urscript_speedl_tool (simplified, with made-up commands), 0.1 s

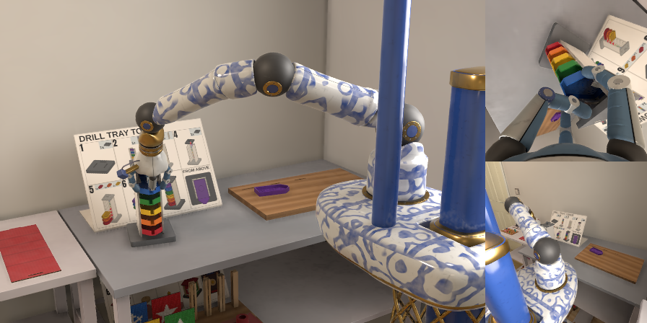R -257 526 1449, -12 90 42, -25 -44 86, 53, tips 0 28 103, 33 17 148, -33 17 148. Base. Camera 688, 0 29 96, 100 2 0

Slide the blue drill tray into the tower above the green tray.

speedl(in_tool([0.000, 0.000, 0.000, 0.00, 0.00, 0.00]), a=5)
rq_move(142)
set_thumb([0.000, 0.000, 0.000])
set_index([0.189, 0.061, 0.030])
set_middle([-0.178, 0.053, 0.030])
set_base([0.000, 0.000, 0.00])
